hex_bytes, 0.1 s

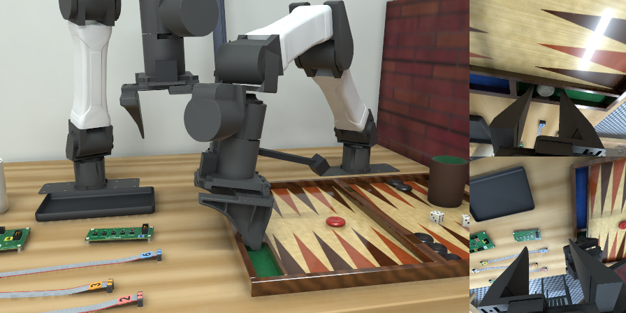R -105 136 674, 2 100 3, 98 -2 19, 75. L 27 278 593, -16 99 -5, 16 -2 -99, 50. Camera 298, 0 26 97, 100 0 0

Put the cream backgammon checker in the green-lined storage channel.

8008008008008008000008177E87F681C8167FA557
